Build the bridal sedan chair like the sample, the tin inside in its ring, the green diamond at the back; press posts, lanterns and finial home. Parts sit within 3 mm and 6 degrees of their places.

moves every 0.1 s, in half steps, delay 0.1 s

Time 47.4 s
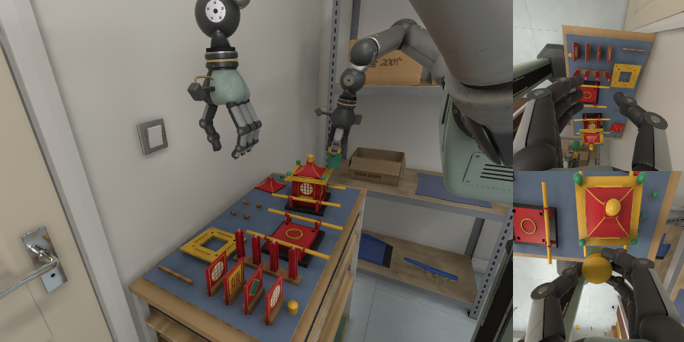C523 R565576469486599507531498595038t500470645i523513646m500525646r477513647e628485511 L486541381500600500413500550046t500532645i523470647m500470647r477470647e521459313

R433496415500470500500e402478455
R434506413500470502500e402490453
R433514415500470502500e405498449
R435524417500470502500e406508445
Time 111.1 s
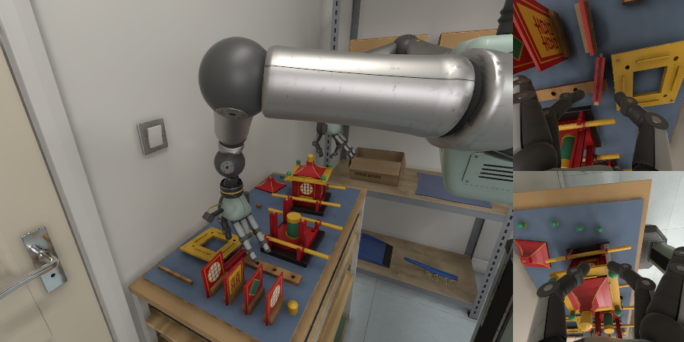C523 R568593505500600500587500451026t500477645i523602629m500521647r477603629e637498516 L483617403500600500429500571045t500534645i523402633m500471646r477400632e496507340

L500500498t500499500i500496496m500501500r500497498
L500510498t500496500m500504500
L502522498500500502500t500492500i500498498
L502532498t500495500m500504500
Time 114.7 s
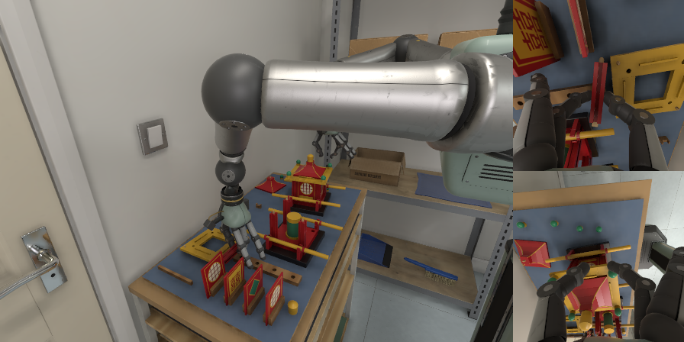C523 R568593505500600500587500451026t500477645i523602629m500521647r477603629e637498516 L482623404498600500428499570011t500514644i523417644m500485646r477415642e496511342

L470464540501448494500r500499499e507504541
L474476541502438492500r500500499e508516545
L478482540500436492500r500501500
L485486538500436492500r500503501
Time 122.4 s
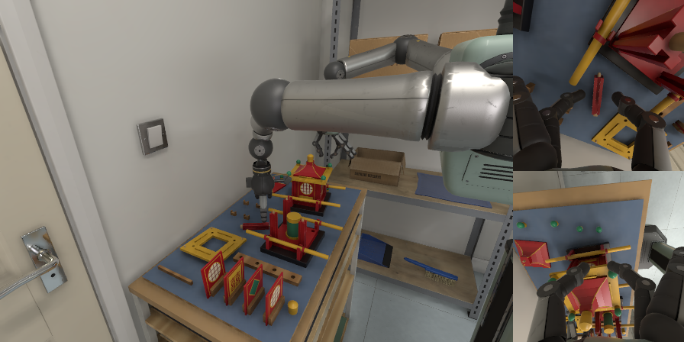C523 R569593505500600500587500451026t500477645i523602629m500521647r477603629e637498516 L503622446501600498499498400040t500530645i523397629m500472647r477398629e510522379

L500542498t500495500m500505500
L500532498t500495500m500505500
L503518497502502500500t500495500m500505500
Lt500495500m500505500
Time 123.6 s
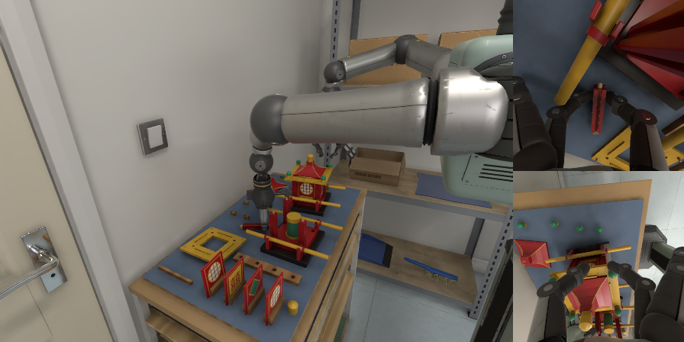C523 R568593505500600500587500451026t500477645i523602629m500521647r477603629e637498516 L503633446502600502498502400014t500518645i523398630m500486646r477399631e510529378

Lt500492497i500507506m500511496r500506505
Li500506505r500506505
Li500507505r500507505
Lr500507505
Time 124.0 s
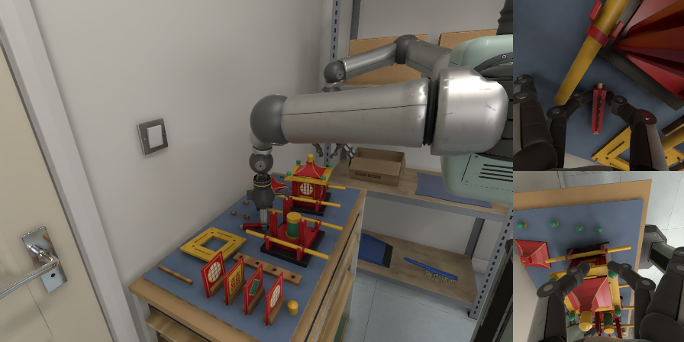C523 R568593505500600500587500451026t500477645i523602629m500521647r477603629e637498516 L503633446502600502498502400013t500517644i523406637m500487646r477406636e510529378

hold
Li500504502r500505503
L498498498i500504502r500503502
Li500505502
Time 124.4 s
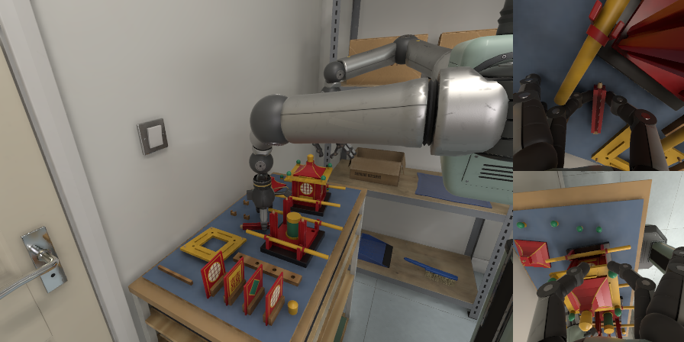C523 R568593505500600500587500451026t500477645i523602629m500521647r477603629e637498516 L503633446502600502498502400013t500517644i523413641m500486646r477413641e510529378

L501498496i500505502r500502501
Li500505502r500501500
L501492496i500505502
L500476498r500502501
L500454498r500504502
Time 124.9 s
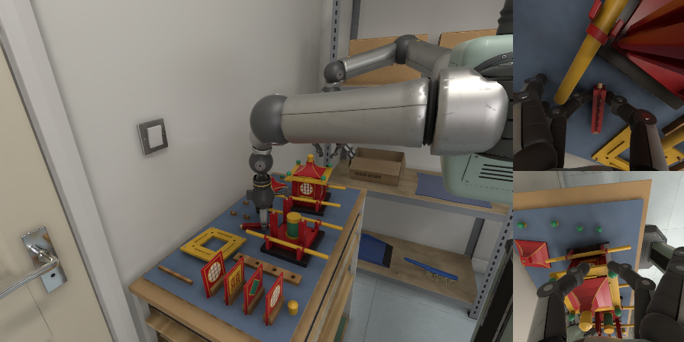C523 R568593505500600500587500451026t500477645i523602629m500521647r477603629e637498516 L503633446502600502498502400013t500517644i523420644m500486646r477415642e510529378

L503430497498498500500
L503416497494498501500e506446512
L502414500492500500500r500502501e515430524
L502430500494500501500e516440520
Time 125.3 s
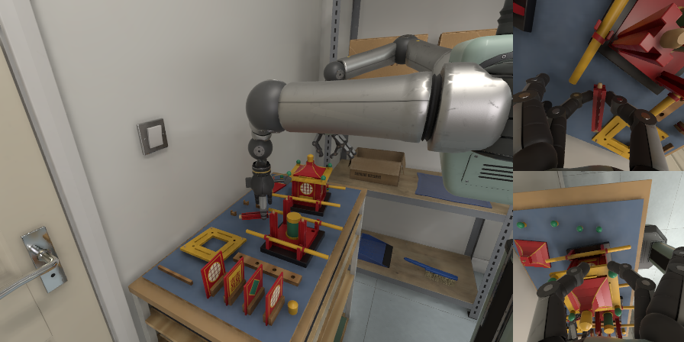C523 R568593505500600500587500451026t500477645i523602629m500521647r477603629e637498516 L503619446501600500499500400013t500517644i523422645m500486646r477419644e509520377

L500458498e510466510
L499482496498500500500e506488508
L499494496e506494508
Le505504507
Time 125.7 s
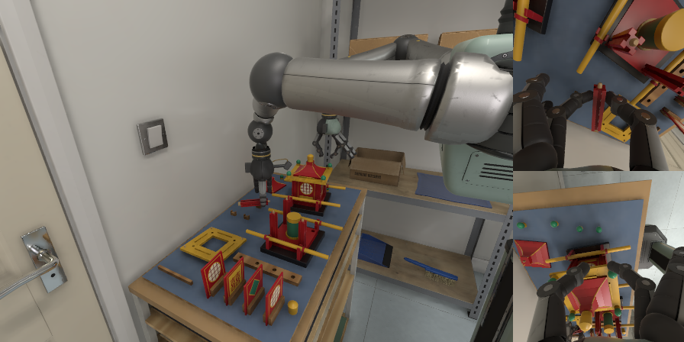C523 R569593505500600500587500451026t500477645i523602629m500521647r477603629e637498516 L503609446501600497499497400013t500517644i523422645m500486646r477420644e511511379

hold
hold
Lt500494498m500509497r500501500
Lt500495499m500507498
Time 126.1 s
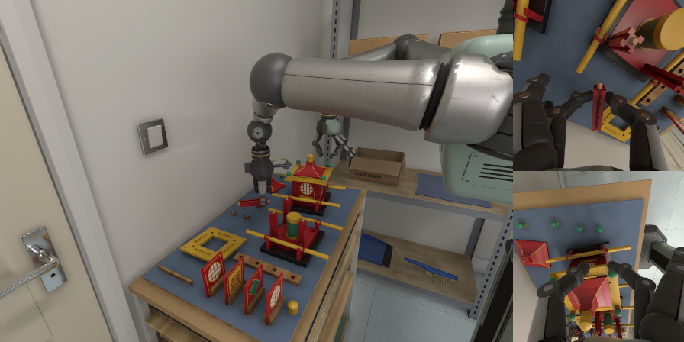C523 R568593505500600500587500451026t500477645i523602629m500521647r477603629e637498516 L503609446501600496499496400013t500517644i523422645m500486646r477420644e511511379

Lt500497499i500497499m500505499r500499499
Li500494498m500504499r500495498
Lt500498499i500491496m500503499r500492496
Lt500499499i500491495m500503499r500491495
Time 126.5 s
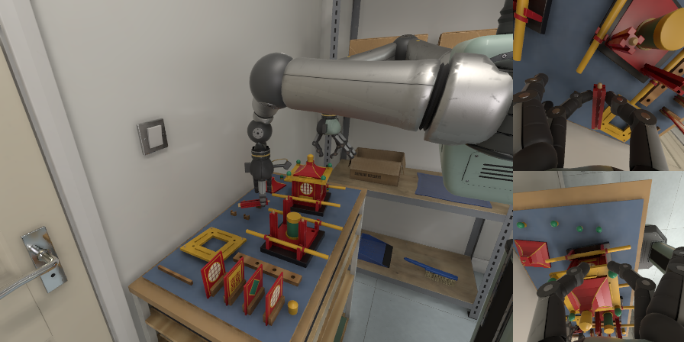C523 R568593505500600500587500451026t500477645i523602629m500521647r477603629e637498516 L503610446501600496499496400014t500517645i523419644m500486647r477419644e511511379

Li500492495m500502499r500492495
Lt500499500i500493495r500493495
Li500494496r500494496
Li500495496m500502500r500495496
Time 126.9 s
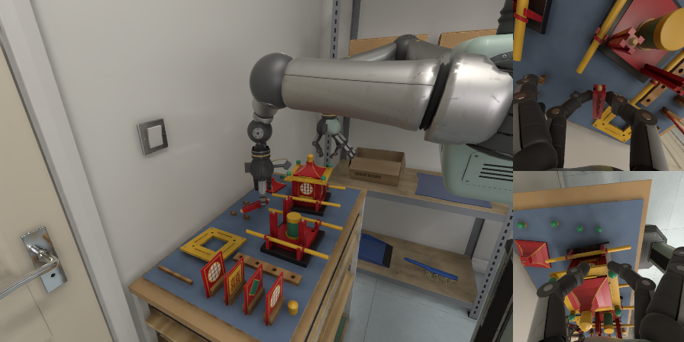C523 R568593505500600500587500451026t500477645i523602629m500521647r477603629e637498516 L503610446501600496499496400015t500518644i523409638m500485647r477409638e511511379

Li500496497m500501500r500496497
Li500497498r500497498
Li500497498r500497498
hold
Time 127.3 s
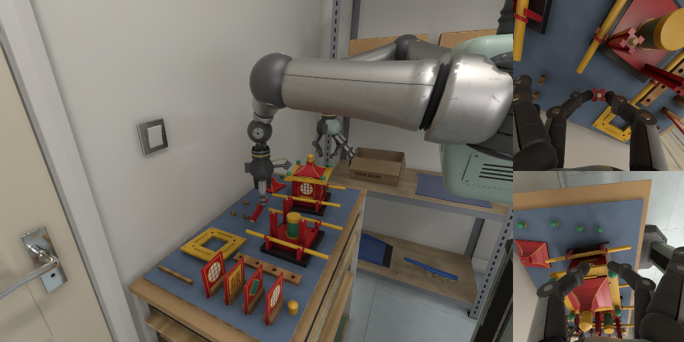C523 R568593505500600500587500451026t500477645i523602629m500521647r477603629e637498516 L503610446501600496499496400016t500518645i523404634m500485647r477404634e511511379

Lt500497499m500506498
Lt500487495i500502501m500519491r500502501
Lt500477489i500506504m500533481r500505504
Lt500471484i500506505m500541473r500506505
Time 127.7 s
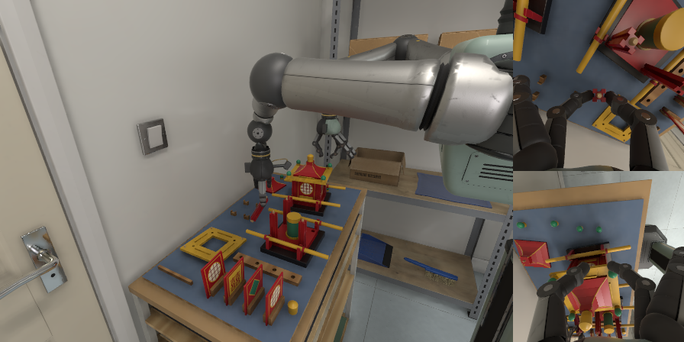C523 R568593505500600500587500451026t500477645i523602629m500521647r477603629e637498516 L503610446501600496499496400013t500517645i523403634m500487646r477403634e511511379

Li500507504m500540473r500507504
Lt500477489i500507504m500534480r500507504
Lt500483493i500507504m500527486r500507504
Lt500489495i500507504m500520491r500507504
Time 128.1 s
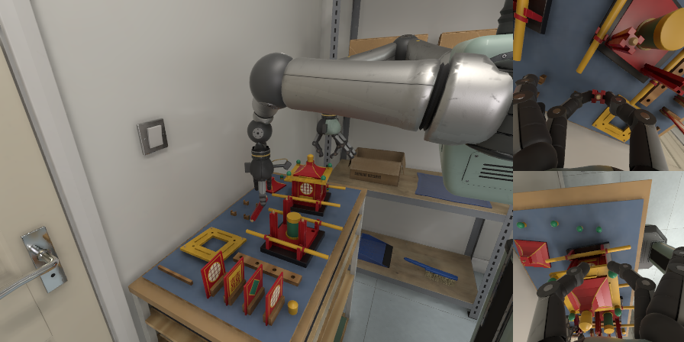C523 R568593505500600500587500451026t500477645i523602629m500521647r477603629e637498516 L503610446501600496499496400011t500515643i523411639m500487646r477411639e511511379

Li500507504r500507504
L501496496t500488495i500507504r500507504
L501482496
L502466498
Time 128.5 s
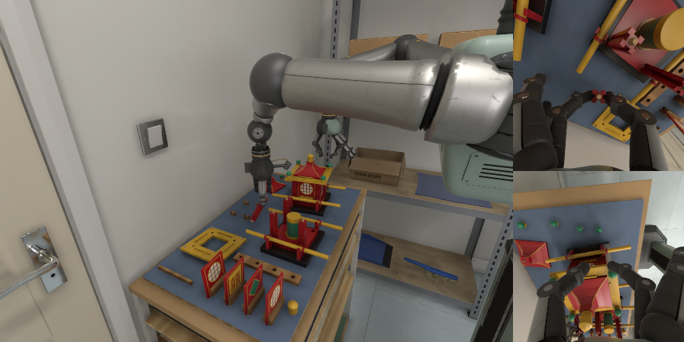C523 R568593505500600500587500451026t500477645i523602629m500521647r477603629e637498516 L503609446501600496499496400012t500516644i523419644m500487646r477419644e511511379

L513448505500500498500e514456509
L528434513499504496500e525444518
L552434522495514487500e541448536
L574448525491522477500e552466551
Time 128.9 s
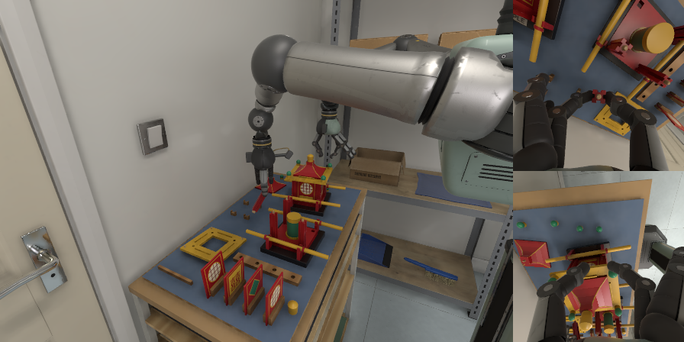C523 R568593505500600500587500451026t500477645i523602629m500521647r477603629e637498516 L506599448503600496497496400012t500516644i523422645m500487646r477421645e513502380

L588460518490528471500e548482548
L592474501491530467500e537486533
L588488473494530464500t500486494i500501500m500522489e514490511
L580502447494530462500t500483493m500527487
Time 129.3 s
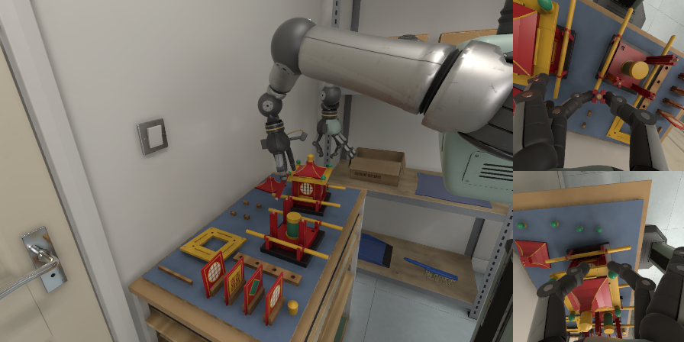C523 R569593505500600500587500451026t500477645i523602629m500521647r477603629e637498516 L524590451521597487477492403012t500516644i523422645m500487646r477421645e522496388

L562516426496530462500t500486494i500501500m500522489
L546530416498528463500t500483493m500526487
L531542419498520471500t500480491m500530483
L518548432500512484500t500477489m500534480
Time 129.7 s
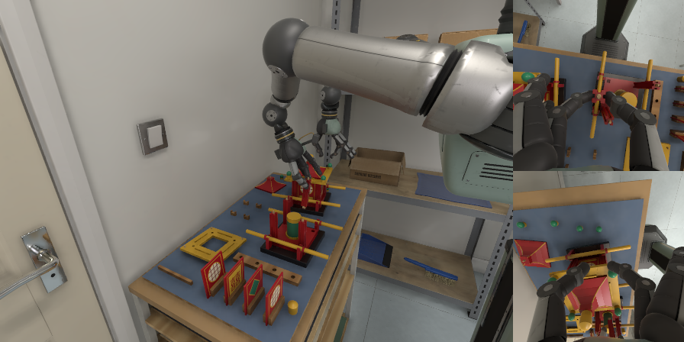C523 R568593505500600500587500451026t500477645i523602629m500521647r477603629e637498516 L538593437543587477454499411012t500516644i523423645m500487646r477421645e516498383

L509544459t500478490m500533481
L504534481498500498500t500484493i500502501m500525487r500502500
L502518492t500488496m500520491r500501500
Li500501500r500501500
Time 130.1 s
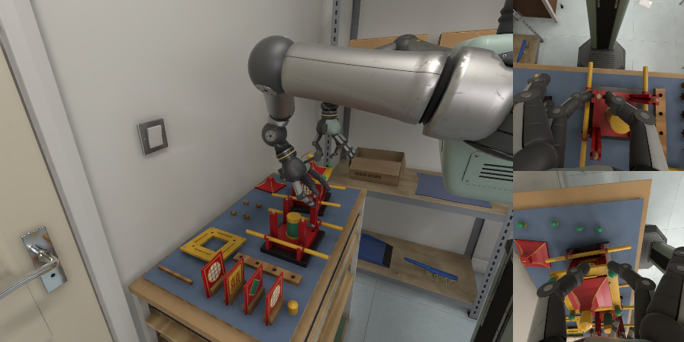C523 R568593505500600500587500451026t500477645i523602629m500521647r477603629e637498516 L541603428548584474450503414011t500515644i523423645m500487646r477422645e511505378

Lt500488495i500499500
L501498496502500500500
hold
hold
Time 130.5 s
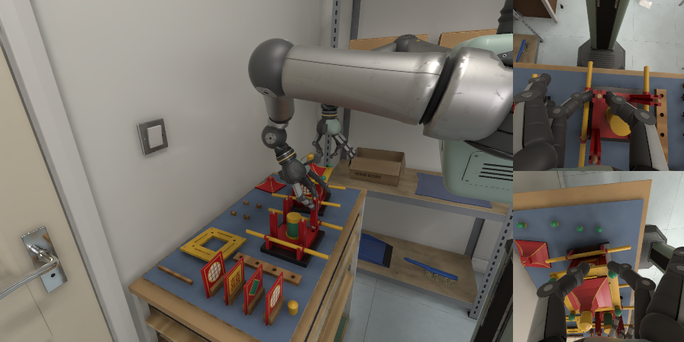C523 R569593505500600500587500451026t500477645i523602629m500521647r477603629e637498516 L541603428548584475450503414012t500516644i523423646m500487646r477423645e510505377

L501506496502500500500
L501512496506500501500
L501514496
L499512496
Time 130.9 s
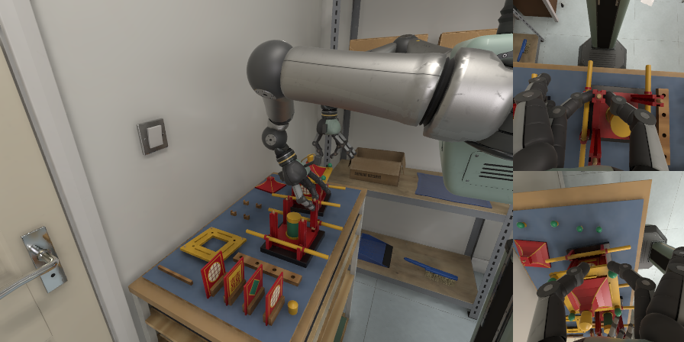C523 R569593505500600500587500451026t500477645i523602629m500521647r477603629e637498516 L541605428548584476450504414012t500516644i523423646m500487646r477423645e509506376

L501512496
L500510498
L500510498
L501510496
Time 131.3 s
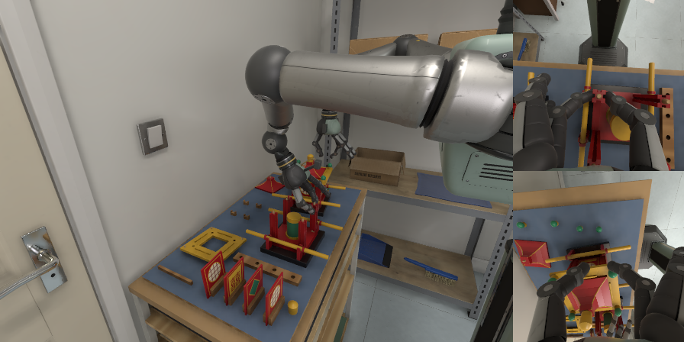C523 R568593505500600500587500451026t500477645i523602629m500521647r477603629e637498516 L541608428548585477450505414012t500516644i523423646m500487646r477423645e509508376

L503510497
L503512495t500486494i500499499m500522489r500499500
L503518495500500502500t500483492m500527486
L503520495t500480491m500531483
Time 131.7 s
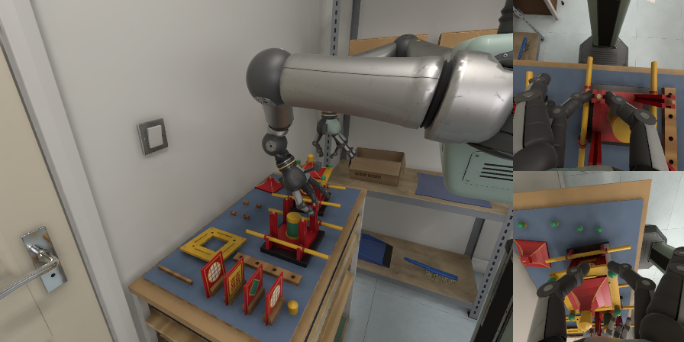C523 R569593505500600500587500451026t500477645i523602629m500521647r477603629e637498516 L541609428548585477450505414011t500516644i523423646m500487646r477423645e509509377

Lt500478489m500534480
Lt500475487m500537477
Lt500473485m500540473
hold
Lt500479490m500532482
L501504496t500493498m500512496
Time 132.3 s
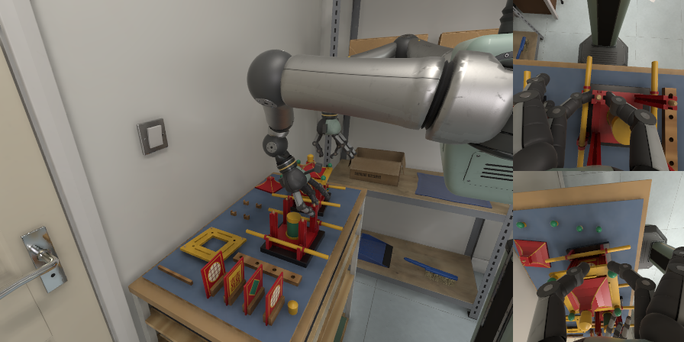C523 R569593505500600500587500451026t500477645i523602629m500521647r477603629e637498516 L541610428548585477450505414010t500515643i523422645m500488645r477422645e510510377

L501496496t500501500m500500501
L501496496
Lt500500499m500500499
Lt500500499m500500499
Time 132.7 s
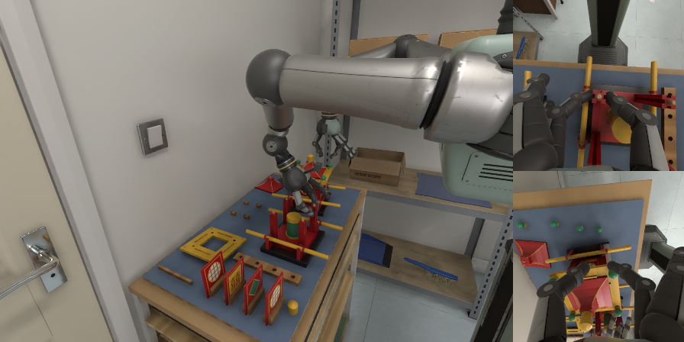C523 R568593505500600500587500451026t500477645i523602629m500521647r477603629e637498516 L541609428547585477450504414015t500518644i523422645m500486646r477422645e509509377

Lt500502500m500498499
Lt500503500m500498499
L500496498t500501500m500499499
L500484498t500504500i500494497m500495500r500494497
L501468496t500504501i500485492m500494501r500486492
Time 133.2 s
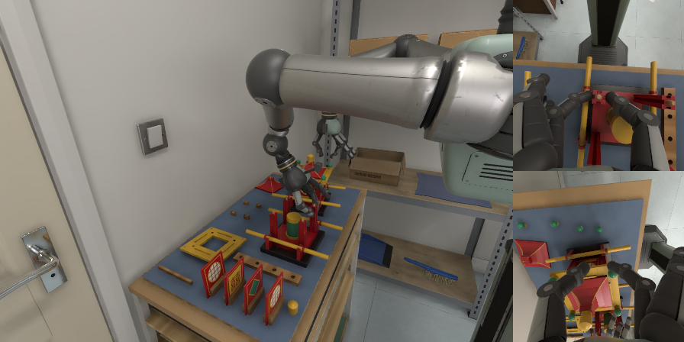C523 R568593505500600500587500451026t500477645i523602629m500521647r477603629e637498516 L541609428547585477450504414019t500520644i523422645m500484645r477422645e509509377

L492448490500498500500t500504501i500483490r500486492
L480430481498494502500t500503501i500484490m500496501r500487491
L458430468494482509500i500489492r500488491
L439442455488470518500i500493494r500490492
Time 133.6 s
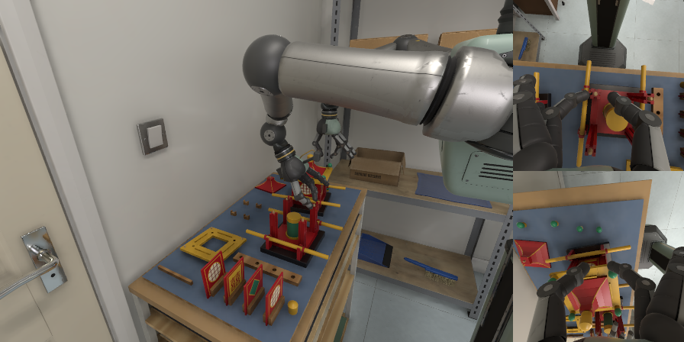C523 R569593505500600500587500451026t500477645i523602629m500521647r477603629e637498516 L539599426547585477452503413028t500523644i523405636m500478646r477408637e508503373

L430460449484460523500t500501500i500497497e489452448
L428474448486452525500i500496497e491456449
L426486448486448525500i500498498
L426494446486448525500i500496496r500499499
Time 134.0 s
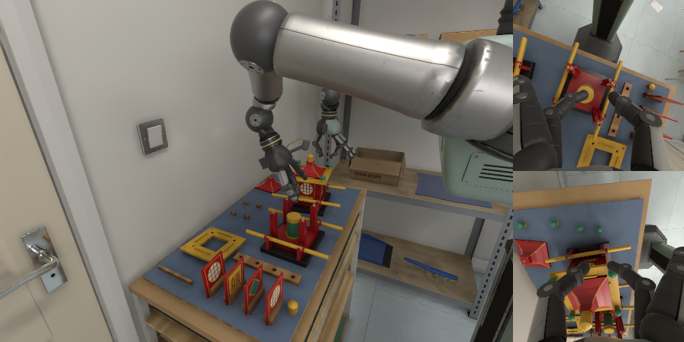C523 R568593505500600500587500451026t500477645i523602629m500521647r477603629e637498516 L524590417539590481479489403030t500524645i523401632m500477646r477399630e505493360

L424500446488448524500i500498498
L422504445490446524500
L422510445490444524500e488504446
L422514445492442525500e489506448
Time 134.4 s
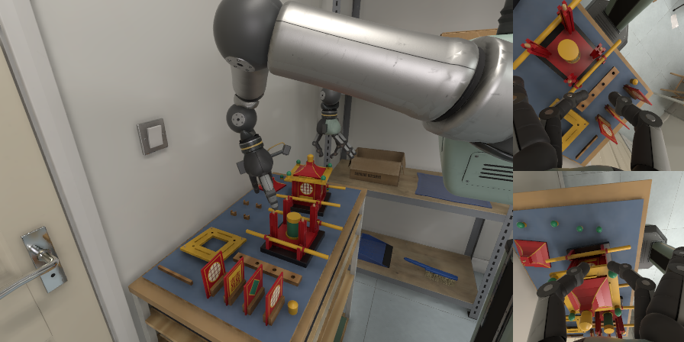C523 R568593505500600500587500451026t500477645i523602629m500521647r477603629e637498516 L506590406528595487522480405030t500525645i523398629m500477646r477398629e501492346

L424518446495442523500e490512446
L423522443497440522500e490518446
L423528443499444520500
L422530445499448520500
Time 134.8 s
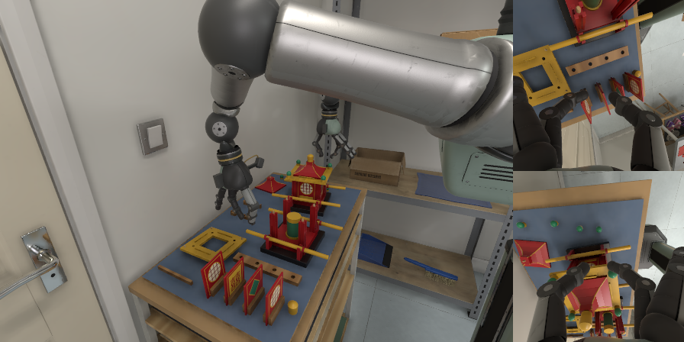C523 R569593505500600500587500451026t500477645i523602629m500521647r477603629e637498516 L489594394516598492565483426030t500525645i523397629m500477646r477398629e499495333

L428536448501460515500
L437540455502476509500
L456538469501490504500
L477530482
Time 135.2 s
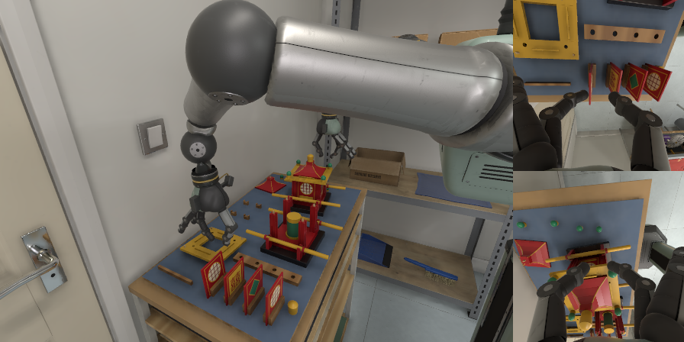C523 R568593505500600500587500451026t500477645i523602629m500521647r477603629e637498516 L472602384508600497585492449030t500525645i523397629m500477646r477398629e497501324

L492518492500500502500
hold
hold
hold
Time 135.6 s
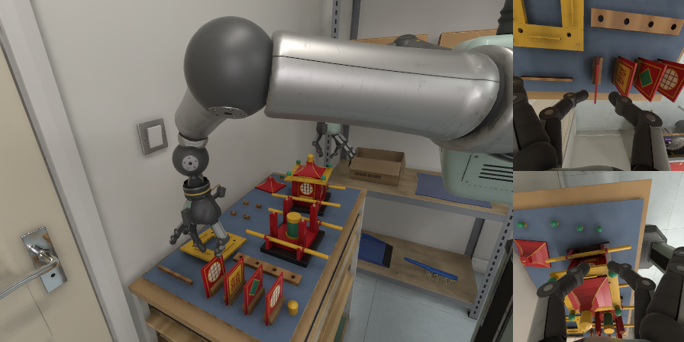C523 R568593505500600500587500451026t500477645i523602629m500521647r477603629e637498516 L469607381507600496586492450030t500525645i523397629m500477646r477398629e496503324

hold
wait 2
L502498500
hold
hold
